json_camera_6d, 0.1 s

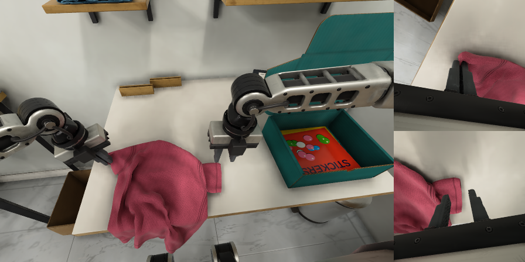R 76 71 459, -9 65 76, 99 -1 13, 33. L -270 87 504, 18 56 81, 87 -47 13, 3. Base. Head -8 50. Camera 1248, 0 -64 -77
{"right": {"position": [0.076, 0.071, 0.459], "rotation": [-0.090, -0.764, 0.639, 0.992, -0.012, 0.126], "gripper": 0.033}, "left": {"position": [-0.270, 0.087, 0.504], "rotation": [-0.457, -0.683, 0.569, 0.872, -0.471, 0.135], "gripper": 0.003}, "base": [0.000, 0.000, 0.000], "head": [-0.139, 0.874]}

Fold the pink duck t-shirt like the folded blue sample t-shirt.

{"right": {"position": [0.071, 0.076, 0.459], "rotation": [-0.050, -0.764, 0.643, 0.996, 0.008, 0.087], "gripper": 0.033}, "left": {"position": [-0.270, 0.087, 0.504], "rotation": [-0.458, -0.683, 0.569, 0.871, -0.472, 0.135], "gripper": 0.000}, "base": [0.000, 0.000, 0.000], "head": [-0.139, 0.874]}
